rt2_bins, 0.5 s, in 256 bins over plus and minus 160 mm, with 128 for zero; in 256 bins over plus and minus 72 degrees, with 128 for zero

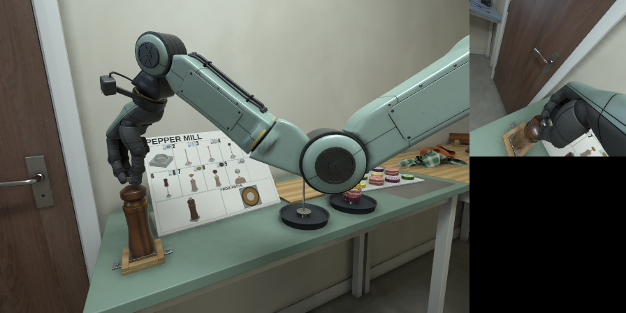R 810 135 203, 0 2 -100, 97 -23 0, 16, tips 20 39 148, 30 73 150, 8 74 150, -13 52 68. Base. Camera 404 488 325, 40 -90 -19, -92 -39 -6

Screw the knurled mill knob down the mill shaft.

0 128 128 128 128 128 54 253 128 128 128 128 128 128 128 128 128 128 128 128 128 128 128
